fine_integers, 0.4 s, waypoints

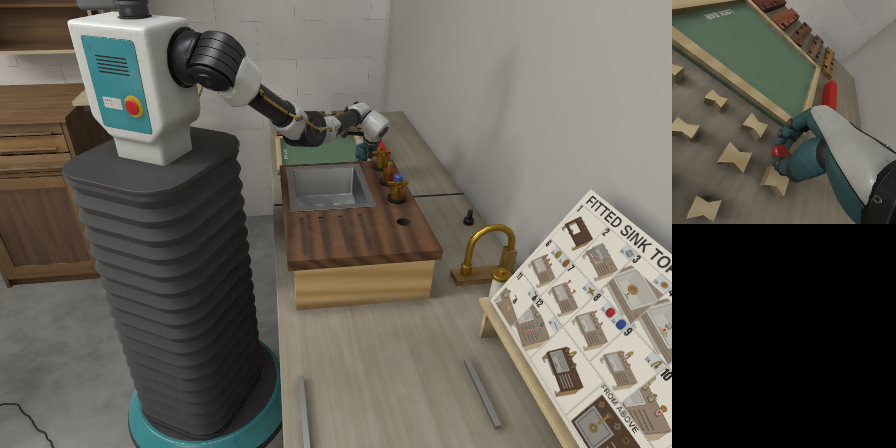R 612 -320 49, 0 0 -100, 86 51 0, 14, tips 14 32 124, 24 60 126, 7 62 126, -10 42 56, -22 41 51. Base. Camera -854 -803 786, 78 31 -54, 37 -93 1
61166,-32007,4948,-15551,-27284,-23,1396,1371,3186,12441,2417,5954,12606,678,6210,12555,-980,4185,5640,-2172,4117,5094,0,0,0

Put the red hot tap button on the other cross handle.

60269,-38830,14073,-11453,-29241,19,0,1680,4983,11845,2217,4854,12206,578,5409,12154,-1080,4284,5540,-2172,4217,5094,-1,4,2
